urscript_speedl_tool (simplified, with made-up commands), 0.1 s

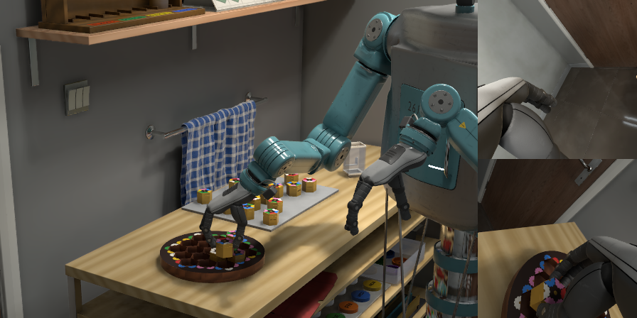R -29 687 1616, 0 100 0, -99 0 14, 32, tips 15 24 124, 20 70 125, 3 70 125. L 246 509 1298, 0 100 0, 89 0 46, 96, tips 15 12 123, 21 -106 124, 4 -106 125. Base. Camera 767, 0 29 96, 100 0 0

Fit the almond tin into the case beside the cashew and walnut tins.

right: speedl(in_tool([0.001, 0.001, 0.056, -0.02, -0.10, -0.13]), a=5)
right: rq_move(209)
right: set_thumb([0.000, 0.000, 0.000])
right: set_index([0.000, 0.000, 0.000])
right: set_middle([0.000, 0.000, 0.000])
left: speedl(in_tool([0.000, 0.000, 0.000, 0.00, 0.00, 0.00]), a=5)
left: rq_move(0)
left: set_thumb([0.000, 0.000, 0.000])
left: set_index([0.000, 0.000, 0.000])
left: set_middle([0.000, 0.000, 0.000])
set_base([0.000, 0.000, 0.00])
